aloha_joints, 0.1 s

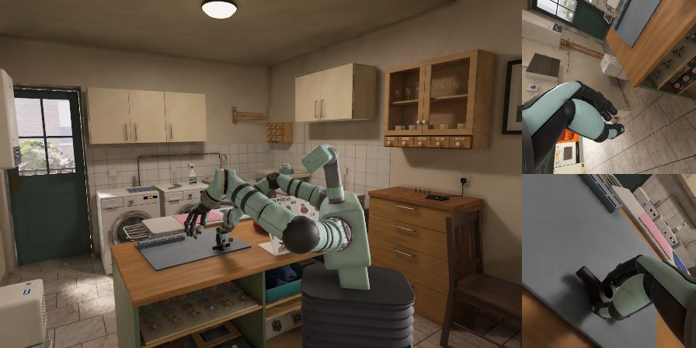R joints 115 45 -132 80 97 -61 126, 638 -261 888, 0 1 -100, 73 -69 -1, 29, tips 13 19 105, 18 60 105, 3 61 105. L joints 80 101 -42 108 119 -85 20, 497 379 1169, 20 30 -93, -85 53 -1, 15, tips 13 -26 105, 17 -54 105, 4 -53 105. Torso joints 217. Base. Camera 87 1262 1474, 21 -97 -12, -98 -21 -1
[1.404, 1.761, -0.740, 1.881, 2.082, -1.484, 0.341, 0.19, 0.013, -0.026, 0.105, 0.017, -0.054, 0.105, 0.004, -0.053, 0.105, 1.999, 0.783, -2.296, 1.405, 1.687, -1.062, 2.203, 0.36, 0.013, 0.019, 0.105, 0.018, 0.060, 0.105, 0.003, 0.061, 0.105, 0.217, 0.000, 0.000, 0.000]

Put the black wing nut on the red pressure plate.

[1.403, 1.763, -0.740, 1.882, 2.083, -1.484, 0.340, 0.19, 0.013, -0.025, 0.104, 0.017, -0.054, 0.105, 0.004, -0.053, 0.105, 2.001, 0.785, -2.296, 1.407, 1.687, -1.062, 2.203, 0.15, 0.014, 0.037, 0.099, 0.017, 0.047, 0.102, 0.003, 0.057, 0.103, 0.217, 0.000, 0.000, -0.001]
